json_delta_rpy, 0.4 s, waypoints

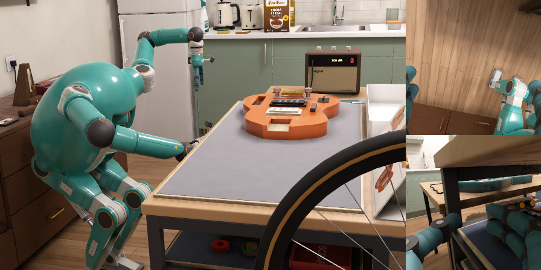R 640 -7 769, 36 93 6, 93 -36 0, 29, tips 0 -24 146, 12 23 147, -12 23 146. L 288 452 844, 0 0 -100, 34 -94 0, 126, tips 0 75 145, 12 -74 147, -12 -74 147. Base. Camera 1343 -1705 1324, -42 86 -29, 91 42 -4

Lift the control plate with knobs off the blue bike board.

{"right": {"position": {"x": 3.9, "y": 4.8, "z": 3.9}, "rotation": {"roll": 0.8, "pitch": -0.3, "yaw": 1.6}, "grip": 0.24, "thumb": {"thumb_x": 0.0, "thumb_y": -0.3, "thumb_z": 0.1}, "index": {"index_x": 0.0, "index_y": 0.5, "index_z": 0.3}, "middle": {"middle_x": 0.0, "middle_y": 0.3, "middle_z": 0.1}}, "left": {"position": {"x": 0.1, "y": -0.1, "z": 0.2}}}
